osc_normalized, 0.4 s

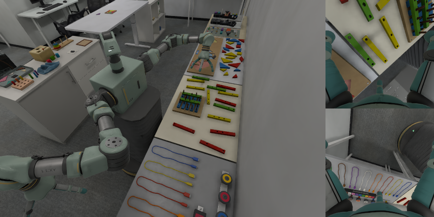R 165 -586 198, 0 0 -100, 0 100 0, 142, tips 0 -108 127, 96 55 129, -96 55 129. L 344 542 102, 8 -49 -87, 14 -85 50, 142, tips 0 101 134, 87 -50 134, -87 -51 134. Base. Camera 621 -488 838, -36 55 -75, 87 49 -5

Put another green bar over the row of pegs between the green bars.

[0.000, 0.000, 0.000, 0.000, 0.000, 0.000, -1.00, 0.000, 0.000, 0.000, 0.000, 0.000, 0.000, 0.000, 0.000, 0.000, -0.005, 0.024, -0.014, -0.005, -0.002, 0.000, -1.00, 0.000, 0.000, 0.000, 0.000, 0.000, 0.000, 0.000, 0.000, 0.000, 0.000, 0.000, 0.000]
